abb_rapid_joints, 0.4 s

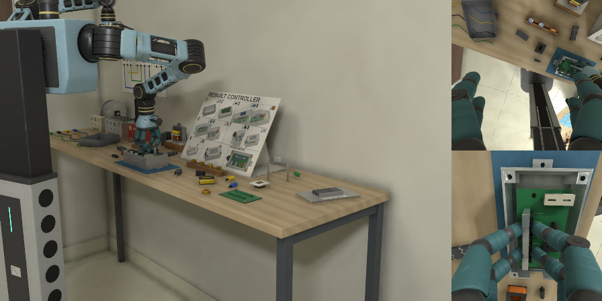R joints 82 37 -114 111 69 -66 -82, 387 -113 64, 4 0 -100, -96 29 -4, 7, tips 19 -10 131, 19 13 131, -19 12 131, -19 -11 130. L joints 123 35 -102 91 -63 97 -35, 474 141 416, 0 0 -100, 0 -100 0, 112, tips 19 66 131, 19 -66 131, -19 -66 131, -19 66 131. Torso joints 815. Base. Camera -1101 -1337 461, 84 50 -21, 51 -86 -1
T_ROB_R: MoveAbsJ [81.5,36.7,-113.9,111.3,69.3,-65.7,-82.4], vmax, fine, tool0;
T_ROB_R: g_MoveTo 7.1;
T_ROB_R: Set_thumb [18.6,-10.0,131.1];
T_ROB_R: Set_index [18.6,13.3,131.0];
T_ROB_R: Set_middle [-18.6,12.4,130.6];
T_ROB_R: Set_ring [-18.6,-10.9,130.3];
T_ROB_L: MoveAbsJ [122.9,35.0,-102.2,90.7,-63.3,97.0,-35.4], vmax, fine, tool0;
T_ROB_L: g_MoveTo 111.7;
T_ROB_L: Set_thumb [18.6,66.1,131.0];
T_ROB_L: Set_index [18.6,-66.1,131.0];
T_ROB_L: Set_middle [-18.6,-66.1,131.0];
T_ROB_L: Set_ring [-18.6,66.1,131.0];
Set_torso [814.5];
Set_base [0.0,0.0,0.0];

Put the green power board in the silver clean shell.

T_ROB_R: MoveAbsJ [80.4,35.6,-114.6,110.4,66.9,-65.3,-80.5], vmax, fine, tool0;
T_ROB_R: g_MoveTo 0.0;
T_ROB_R: Set_thumb [18.6,-1.1,127.7];
T_ROB_R: Set_index [18.6,-4.5,122.1];
T_ROB_R: Set_middle [-18.6,-3.6,122.9];
T_ROB_R: Set_ring [-18.6,3.6,123.8];
T_ROB_L: MoveAbsJ [122.9,35.0,-102.2,90.8,-63.3,97.0,-35.4], vmax, fine, tool0;
Set_base [0.0,-0.1,0.0];
